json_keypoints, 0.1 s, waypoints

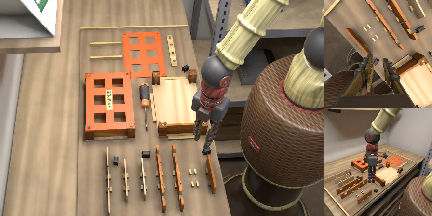R 419 -12 129, 0 -1 -100, 52 -86 0, 24. Base. Camera 978 623 1208, -35 -55 -75, -87 48 5
{"arm": {"points": [418.8, -11.6, 249.3, 407.3, 6.8, 129.2, 430.2, -31.2, 129.4]}, "base": [0.0, 0.0, 0.000]}

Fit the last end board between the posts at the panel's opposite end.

{"arm": {"points": [422.9, 58.7, 219.0, 402.6, 68.5, 99.1, 442.6, 49.2, 99.0]}, "base": [0.5, 0.1, 0.000]}
